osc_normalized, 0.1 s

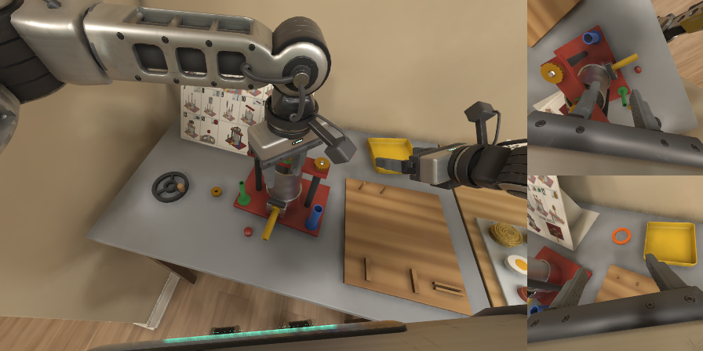R 402 -331 176, 73 18 -66, 24 -97 0, 90. L 344 -57 215, 0 0 -100, -43 90 0, 48. Base. Head -4 54. Camera 113 -5 529, 59 -4 -81, -7 -100 0

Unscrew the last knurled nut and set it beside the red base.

[0.000, 0.000, 0.000, 0.000, 0.000, 0.000, -0.64, 0.013, -0.053, 0.035, 0.001, 0.000, -0.242, 0.13, 0.000, 0.000, 0.000, 0.000, 0.000]
